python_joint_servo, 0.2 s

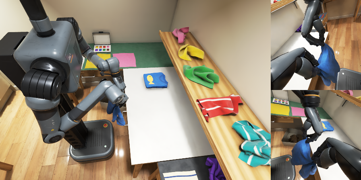R joints -19 13 -29 141 20 -97 -5, 314 -89 1000, -30 1 -96, 71 68 -21, 0, tips 12 44 122, 23 47 124, 6 55 126, -13 47 121. L joints 2 34 -52 137 24 -82 25, 309 12 980, -30 1 -95, -69 69 22, 0, tips 18 -40 123, 24 -58 126, 6 -57 126, -13 -48 121. Torso joints 813. Base. Camera 328 -573 1721, 13 63 -77, 99 -14 5
right.servo_j([-0.324, 0.227, -0.513, 2.469, 0.342, -1.691, -0.093])
right.gripper.move(0.000)
right.move_thumb(0.012, 0.044, 0.122)
right.move_index(0.023, 0.047, 0.124)
right.move_middle(0.006, 0.055, 0.126)
right.move_ring(-0.013, 0.047, 0.121)
left.servo_j([0.037, 0.595, -0.910, 2.387, 0.418, -1.428, 0.437])
left.gripper.move(0.000)
left.move_thumb(0.018, -0.040, 0.123)
left.move_index(0.024, -0.058, 0.126)
left.move_middle(0.006, -0.057, 0.126)
left.move_ring(-0.013, -0.048, 0.121)
torso.move(0.813)
base.move(0.000, 0.000, 0.000)

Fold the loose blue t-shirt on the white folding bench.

right.servo_j([-0.367, 0.243, -0.511, 2.443, 0.320, -1.614, -0.129])
right.move_thumb(0.022, 0.076, 0.104)
right.move_index(0.022, 0.027, 0.113)
right.move_middle(0.006, 0.040, 0.118)
right.move_ring(-0.013, 0.048, 0.121)
left.servo_j([0.020, 0.588, -0.941, 2.342, 0.363, -1.370, 0.434])
left.move_thumb(0.023, -0.075, 0.103)
left.move_index(0.022, -0.034, 0.114)
left.move_middle(0.006, -0.042, 0.118)
left.move_ring(-0.013, -0.049, 0.121)
